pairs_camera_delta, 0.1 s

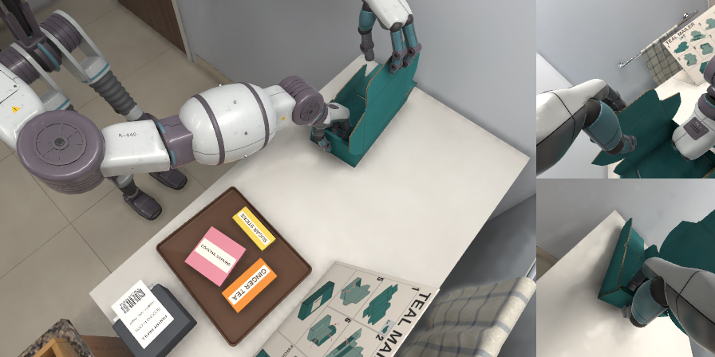R 171 -97 933, 13 65 75, 78 -54 33, 3, tips 15 45 150, 29 66 150, 6 71 151. L 259 -271 761, 19 61 77, -62 -53 58, 50, tips 21 -23 153, 30 -93 155, 6 -94 154. Base. Camera 820, 0 -45 -89

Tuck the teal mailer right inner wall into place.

R: position x=-1 y=+5 z=+12 rotation rx=-1.6 ry=-2.4 rz=+0.1 grip=-3 thumb thumb_x=+10 thumb_y=+29 thumb_z=-12 index index_x=+0 index_y=-11 index_z=-5 middle middle_x=+0 middle_y=-5 middle_z=-2 | L: position x=+6 y=+2 z=+0 rotation rx=+0.0 ry=-0.1 rz=+0.1 grip=-1 thumb thumb_x=+0 thumb_y=-1 thumb_z=+0 index index_x=+0 index_y=+1 index_z=+0 middle middle_x=+0 middle_y=+0 middle_z=+0 | base forward=+0 left=+0 turn_left=+0.0
